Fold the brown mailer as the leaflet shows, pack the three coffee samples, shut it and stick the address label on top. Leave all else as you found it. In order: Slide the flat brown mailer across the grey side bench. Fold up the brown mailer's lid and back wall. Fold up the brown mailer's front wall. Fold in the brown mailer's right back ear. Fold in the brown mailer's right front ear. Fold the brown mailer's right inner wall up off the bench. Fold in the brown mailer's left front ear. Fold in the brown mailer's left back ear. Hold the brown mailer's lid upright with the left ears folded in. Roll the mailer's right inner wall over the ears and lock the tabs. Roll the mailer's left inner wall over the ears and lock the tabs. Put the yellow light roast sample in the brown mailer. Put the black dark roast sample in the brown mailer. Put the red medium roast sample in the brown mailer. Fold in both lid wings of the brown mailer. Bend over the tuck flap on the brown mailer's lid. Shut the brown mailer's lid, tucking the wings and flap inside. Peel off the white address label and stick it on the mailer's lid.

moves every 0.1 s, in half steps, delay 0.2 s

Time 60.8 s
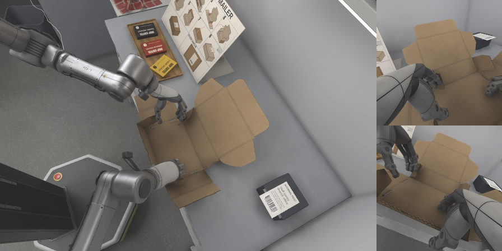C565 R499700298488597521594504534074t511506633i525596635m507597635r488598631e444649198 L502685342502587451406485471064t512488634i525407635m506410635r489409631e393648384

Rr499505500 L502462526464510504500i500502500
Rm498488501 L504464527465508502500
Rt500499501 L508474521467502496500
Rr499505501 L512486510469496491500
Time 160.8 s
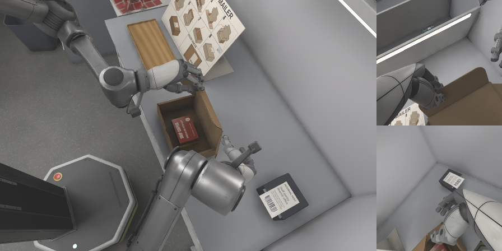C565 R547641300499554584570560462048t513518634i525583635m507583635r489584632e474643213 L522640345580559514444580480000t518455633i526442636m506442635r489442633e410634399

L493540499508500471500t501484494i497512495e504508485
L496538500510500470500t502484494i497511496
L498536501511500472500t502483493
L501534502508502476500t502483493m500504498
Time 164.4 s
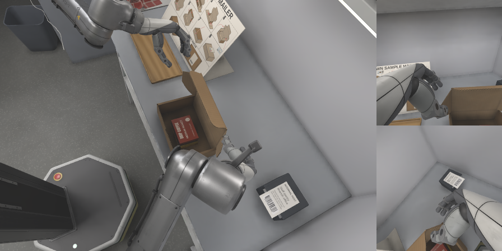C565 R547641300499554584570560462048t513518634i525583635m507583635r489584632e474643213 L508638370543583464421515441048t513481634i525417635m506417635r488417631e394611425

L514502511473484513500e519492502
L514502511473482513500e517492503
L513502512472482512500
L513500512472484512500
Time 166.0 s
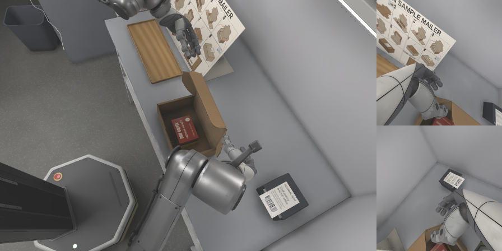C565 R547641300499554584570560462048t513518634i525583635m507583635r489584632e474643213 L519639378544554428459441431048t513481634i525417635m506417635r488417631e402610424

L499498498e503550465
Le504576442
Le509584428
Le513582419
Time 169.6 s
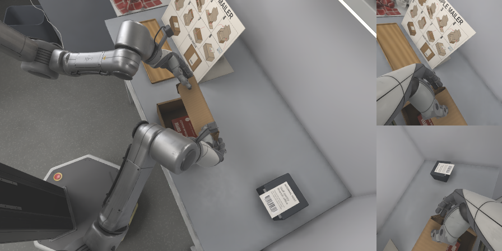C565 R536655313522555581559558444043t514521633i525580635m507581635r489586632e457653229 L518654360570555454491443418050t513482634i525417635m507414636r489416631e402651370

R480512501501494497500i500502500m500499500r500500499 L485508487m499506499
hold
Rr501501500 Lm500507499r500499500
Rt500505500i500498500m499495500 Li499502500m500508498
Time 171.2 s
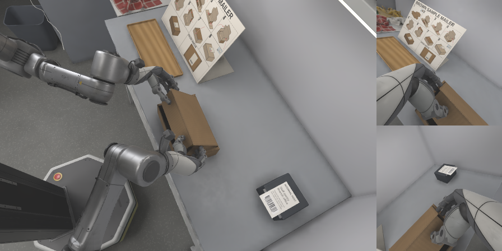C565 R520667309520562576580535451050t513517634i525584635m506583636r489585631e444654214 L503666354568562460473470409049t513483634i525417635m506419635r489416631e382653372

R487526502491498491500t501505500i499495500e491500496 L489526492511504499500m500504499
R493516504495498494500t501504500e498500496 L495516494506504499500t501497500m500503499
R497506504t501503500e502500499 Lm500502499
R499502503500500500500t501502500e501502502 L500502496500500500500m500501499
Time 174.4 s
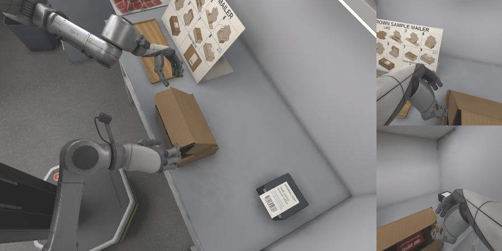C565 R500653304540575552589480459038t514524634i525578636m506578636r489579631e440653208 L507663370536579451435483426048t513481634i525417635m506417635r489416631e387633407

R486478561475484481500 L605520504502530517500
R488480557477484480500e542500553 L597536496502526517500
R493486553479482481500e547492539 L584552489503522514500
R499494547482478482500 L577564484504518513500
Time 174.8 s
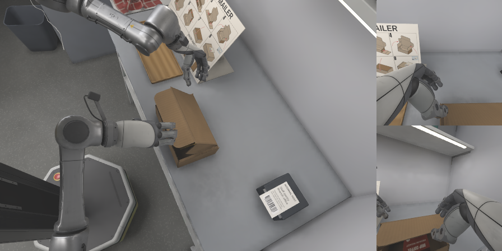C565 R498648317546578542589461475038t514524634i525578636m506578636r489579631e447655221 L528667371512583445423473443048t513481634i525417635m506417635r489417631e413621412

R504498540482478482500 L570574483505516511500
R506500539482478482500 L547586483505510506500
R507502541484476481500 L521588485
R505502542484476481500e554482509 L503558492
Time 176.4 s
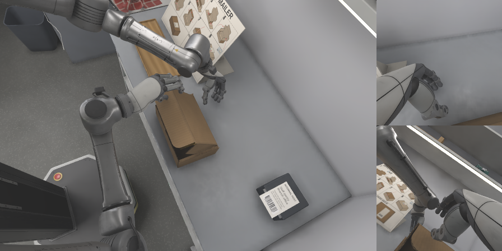C565 R502648346560570537560429537038t514524634i525578636m506578636r489579631e477645234 L545692367495584447418466453048t513481634i525417635m506417635r489417631e440619393

R481508494500496500500 L468504480500498500500
R485504496 L469504482
R492502497 L479500490
R495514498 L491500496500500500500
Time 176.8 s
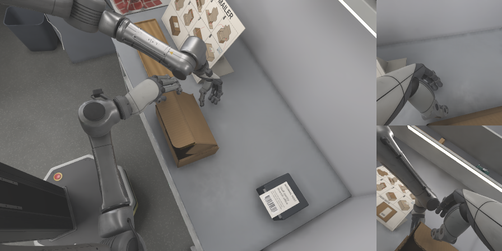C565 R500650346560570538559429538038t514524634i525578636m506578636r489579631e476645233 L541693364496585447419466452048t513481634i525417635m506417635r489417631e437621394

R495528498
R496536497e496502497
R499538498e499500498
R505538502e500498500
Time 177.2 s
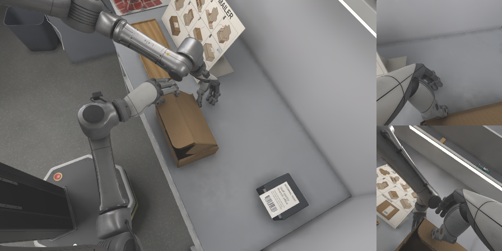C565 R499655346560570538559429538037t514525634i525578636m506578636r489579631e475646232 L540693364496585447419466452048t513481634i525417635m506417635r489417631e435622395

R508536503t500497501e501498502
R511532504
R511526504 Lt500501500
R508520503t500498500
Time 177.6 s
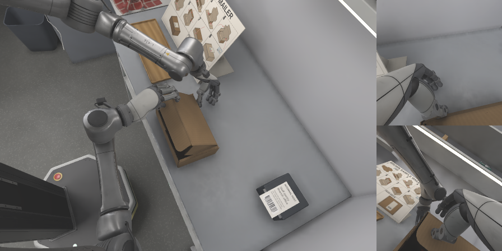C565 R500662346560570538559429538037t514524634i525578636m506578636r489579631e474646232 L540693364496585447419466452047t513481634i525417635m506417635r489417631e435622395

R505516502 L497498499
R499520498
R493528495 Lt500502500
R490532494
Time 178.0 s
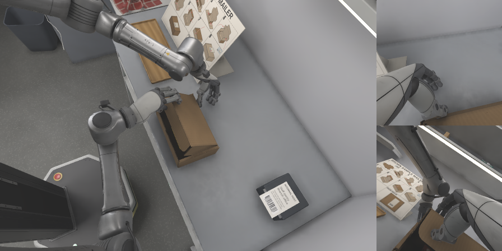C565 R502667347560571538560429538040t514522634i525578636m506578636r489579631e474647232 L540693364496585447419466452047t513480634i525417635m506417635r489417631e435622395

R490532494e496502502
R490534494t500501500
R491532496 Lt500503500
R494520496i500498499
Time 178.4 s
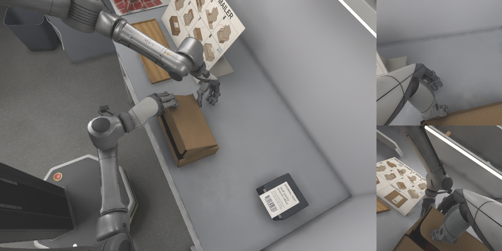C565 R500673346560570538559429538041t514522634i525579636m506578636r489579631e472647231 L540693364496585447419466452047t514480634i525417635m506417635r489417631e435622395

Rm501500499
Rt501503499i500497499
Lt499503500
R500500500498500501500t501504500m500499500
R497502499491500513500t501505500 Lt499503500
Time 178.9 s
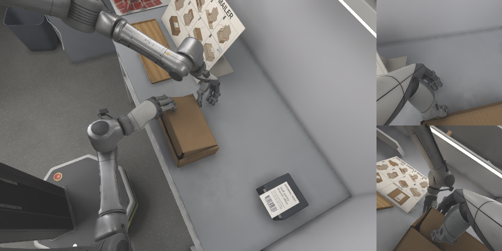C565 R499677345560570538559429538042t514521634i525579635m507579635r489579631e471648231 L540693364496585447419466452047t513481634i525417635m506417635r489417631e435622395

R495508498484500526500i500496500
R489514496481500530500t501506499e498502505
R486518494479500530500m500499500e500502509 Lt499504500
R487520496481500530500t500499500e499500512
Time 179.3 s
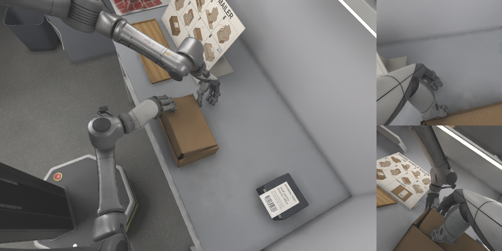C565 R498678345552578534566438542040t514523634i525579635m507579635r489579631e470648231 L540693364496585447419466452047t513481634i525417635m506417635r489417631e435622395

R489522496482500527500 Lt500500501
R495520498487500518500 Lt500498500
R497516499492500511500t500498500m499498500 Lt500497500
R499514498
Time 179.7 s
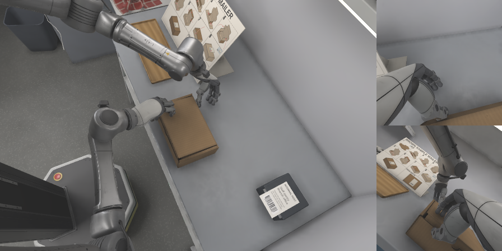C565 R495684344532592521578462550037t514525634i525577635m507579635r489579631e469649233 L540693364496585447419466452051t513484634i525417635m506417635r489417631e435622395

R499512498i500499500
Ri500501500
Rm500498500
Rm500497500
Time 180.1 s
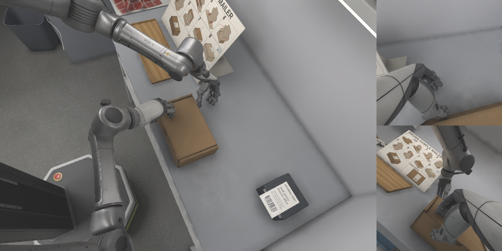C565 R495686344529594519579465551038t514523634i525576635m506579635r489579631e469649234 L540693364496585447419466452048t513482634i525417635m506417635r489417631e435622395

R499504498i500501500
R498498496 L500492500
R496470496 L504464513e507478519
R496442491 L507436528
R510442470504502494500m501500500e519490475 L497428530
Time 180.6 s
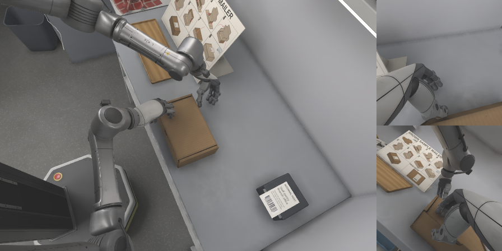C565 R494686344529594518579466551038t514523634i525578635m506578635r489579631e469649234 L540692364496584447419466452048t513482634i525417635m506417635r489417631e435622395

R528462444506504490500m500501500e520486445 L486436525
R537472430509504487500m500502500e515486432 L481442521
R538476429509506487500e512484429 L482446518
R538476432508506485500e511480432 L490466512
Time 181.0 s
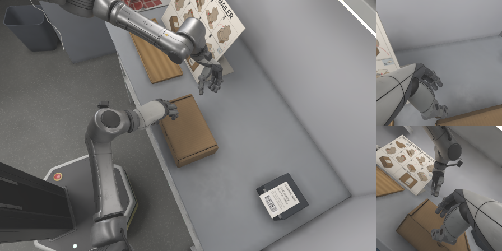C565 R499674334535591522578459547038t514523634i525578635m506577635r489579631e472647223 L538677371496585447419466452048t513482634i525417635m506417635r489417631e432615405

R535478436507504487500e510478435 L496488504
R522488460504502494500
R508494485
hold
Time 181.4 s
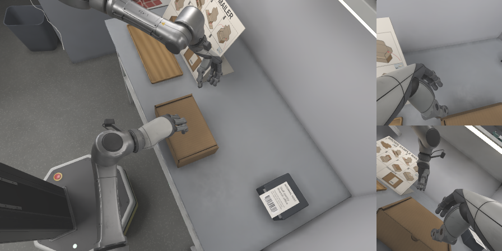C565 R506670322543587525576451543039t514523634i525578635m506578635r489579631e474643212 L537672373496585447419466452048t513482634i525417635m506417635r489417631e431613408

hold
hold
R497500499e456522502
Re411544505
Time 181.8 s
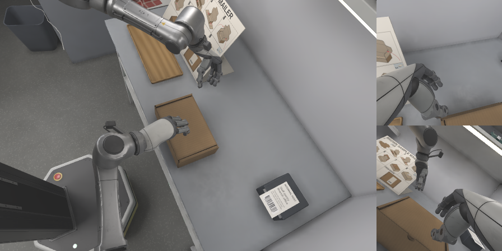C565 R507670321543587525575450543039t514523634i525578635m506578635r489579631e474643210 L537672373496585447419466452048t513482634i525417635m506417635r489417631e431613408

R497498499501500497500e392548512
Re387542521
Re385536529
Re385528538
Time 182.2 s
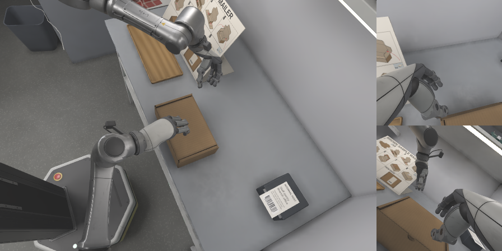C565 R507670321543587525575450543039t514523634i525578635m506578635r489579631e459650211 L537672373496585447419466452048t513482634i525417635m506417635r489417631e431613408

Re385522547
Re408514544
hold
hold
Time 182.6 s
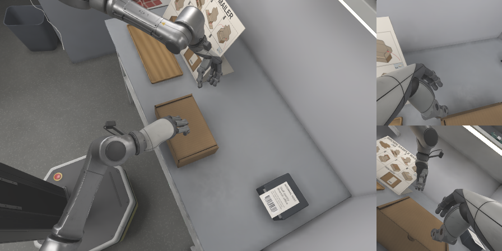C565 R507670322543587525575450543039t514523634i525578635m506578635r489579631e434656218 L537673373496585447419466452048t513482634i525417635m506417635r489417631e431613408

hold
hold
hold
L497496499
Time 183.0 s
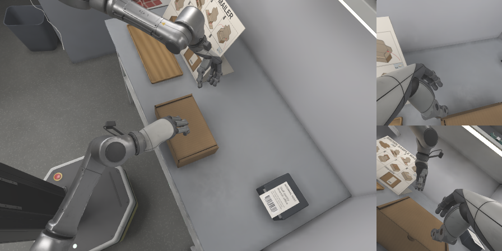C565 R507670321544587525575450543039t514523634i525578635m506578635r489579631e428657221 L537673373496585447419466452048t513482634i525417635m506417635r489417631e431613408

Re501508506 Le503504501
R499498498e504518507 Le504508503
Re508526507 Le504514507
R499496498e513530507 Le504516507
Re513534509 Le504518509
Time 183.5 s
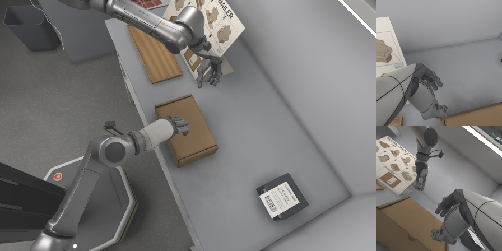C565 R507670321544586525575450543039t514523634i525578635m506578635r489579631e428660222 L537672373496585447419466452048t513482634i525417635m506417635r489417631e431615409

Re514538511 Le504520509
Re515542513 Le506522508
Re516542514 Le506522508
Re516540514 Le506522508
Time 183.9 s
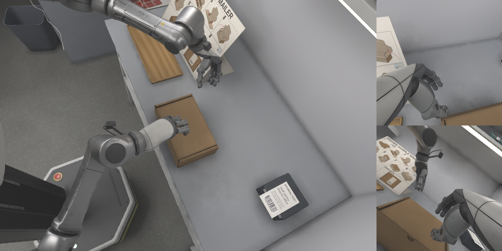C565 R507670321544586525575450543039t514523634i525578635m506578635r489579631e430668223 L537672373496585447419466452048t513482634i525417635m506417635r489417631e431619411

R499498498e516536514 Le506520508
Re514532515 Le507516505
Re513528513 L499498498e506514504
Re513522512 Le505512502
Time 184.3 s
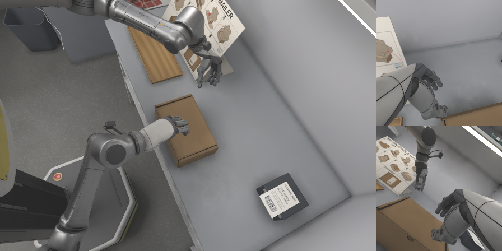C565 R507670321544586525575450543039t514523634i525578635m506578635r489579631e433676226 L537672373496585447419466452048t513482634i525417635m506417635r489417631e432624413

R499500498
hold
hold
hold
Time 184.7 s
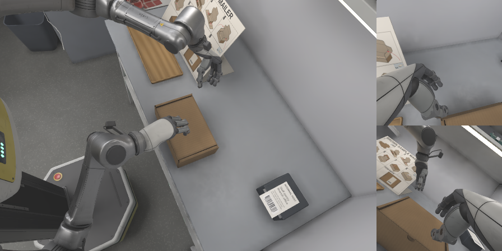C565 R507670321544586525575450543039t514523634i525578635m506578635r489579631e434679227 L537672373496585447419466452048t513482634i525417635m506417635r489417631e432625414

hold
Ri500501501
Rt499494502i499508502m500492495r500497499
Rt497483502i496520502m499477480r499481489
Rt496474500i494527499m499473463r500466467
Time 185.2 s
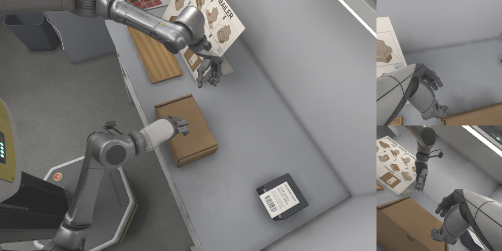C565 R507670321544586525575450543041t514522634i525580636m506576634r489578631e434679227 L537672373496585447419466452048t513482634i525417635m506417635r489417631e432625414

Rt496474498i494525497m501480457r501470449
Ri495514497m501492472r502486458
Rm501499486r501498479
Rm500499493r500499493
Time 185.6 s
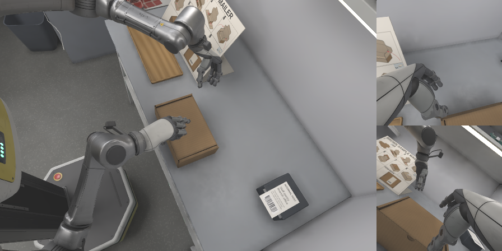C565 R507670321544586525575450543072t509492634i518612635m506548587r489542580e434679227 L537672373496585447419466452048t513482634i525417635m506417635r489417631e432625414

Rr500501495
R507498487501502497500t501504501i500497501e517502485 L496498497501504497500t500497500i500502500m500503500r500503500
R532494457504502491500t501508501i500494501m500500499e530496449 L488498495504518494500t501494500i500506500m500506500r500506500
R555492430509502487500t502510501i500491501e526488422 L483496493505530493500t501491500i500509500m500509500
